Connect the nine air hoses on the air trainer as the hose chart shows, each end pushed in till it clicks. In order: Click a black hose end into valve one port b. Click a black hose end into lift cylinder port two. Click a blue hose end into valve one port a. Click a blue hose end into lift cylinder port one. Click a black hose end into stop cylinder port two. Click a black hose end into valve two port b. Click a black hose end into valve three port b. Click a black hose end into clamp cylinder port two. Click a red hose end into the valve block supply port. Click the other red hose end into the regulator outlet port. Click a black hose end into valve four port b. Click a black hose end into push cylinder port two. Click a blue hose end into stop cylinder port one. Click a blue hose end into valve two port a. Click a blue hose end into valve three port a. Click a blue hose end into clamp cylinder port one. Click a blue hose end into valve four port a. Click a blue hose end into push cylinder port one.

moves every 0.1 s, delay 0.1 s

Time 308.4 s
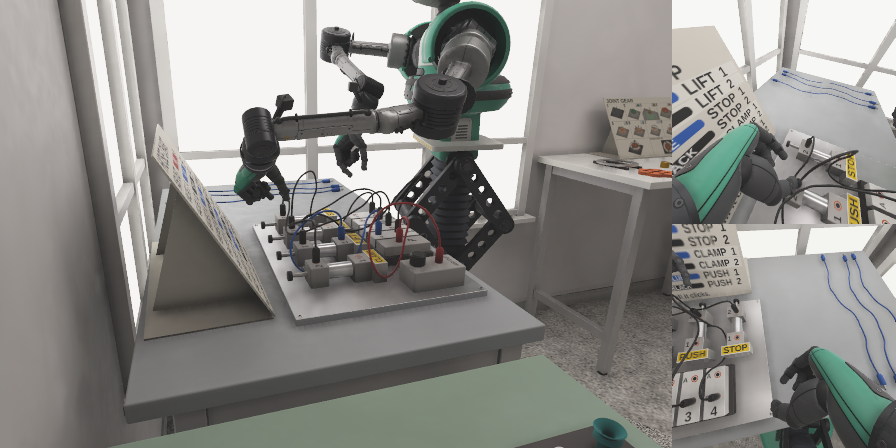C518 R513557545532582453414546521014t515527624i515568626m507544574r490540566l478539559e498476638 L469552482546575548581486444015t515474624i515432625m506456571r490460565l479461559e545511467

L499471548489505487500m500500502e489490502
L505479553488501490500m500500502e498491497
L510483554487497493500
L514487555487493495500
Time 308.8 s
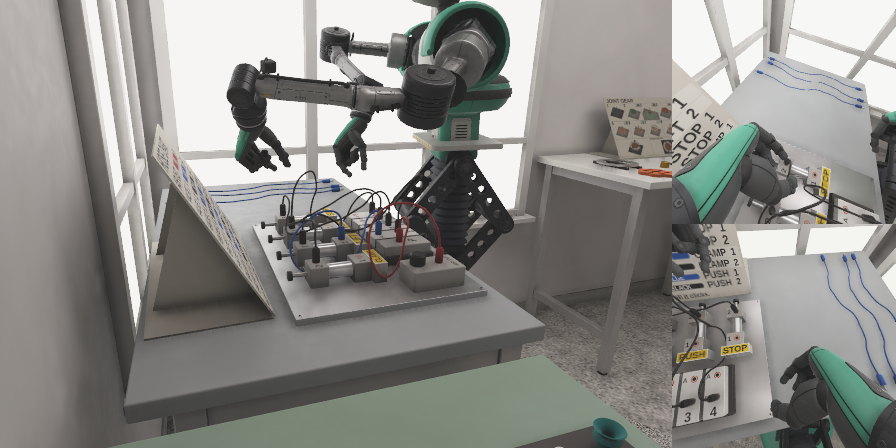C518 R512557545532582452414546521014t515527624i515568626m507544574r490540566l478539559e498476638 L471543503559574534576464446014t515474624i515432625m506456574r490460566l479461559e543507466

L516488554486490497500
L519492553485485498500
L522494551485481500500
L524496544485479501500
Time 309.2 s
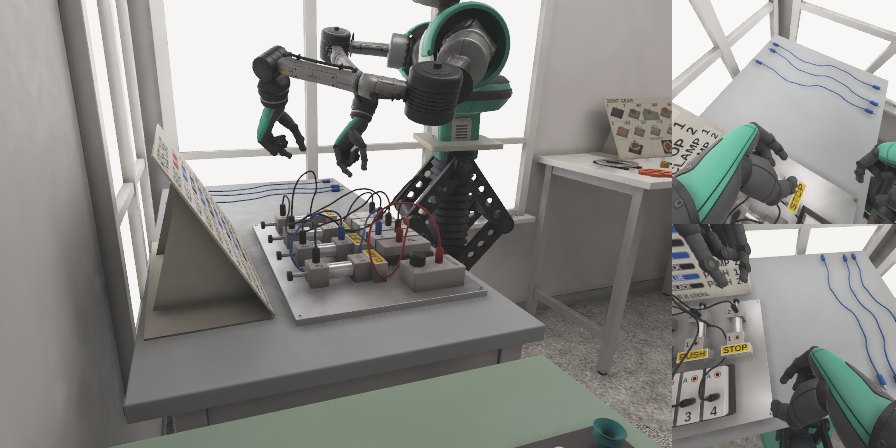C518 R512557545532582452414546521014t515527624i515568626m507544574r490540566l478539559e498476638 L478539525555579528583452471014t515474624i515432625m506456574r490460566l479461559e546505464

L523498535486479502500
L516499522490482502500
L509500511494487502500
hold
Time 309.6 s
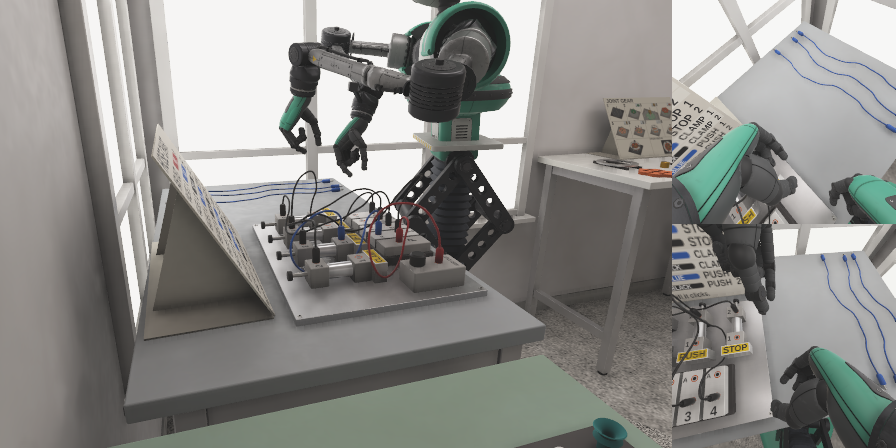C518 R513557545532582452414546521014t515527624i515568626m507544574r490540566l478539559e498476638 L485539535545585528588453500014t515474624i515432625m506456574r490460566l479461559e546504464

hold
hold
R500493500
R500485500
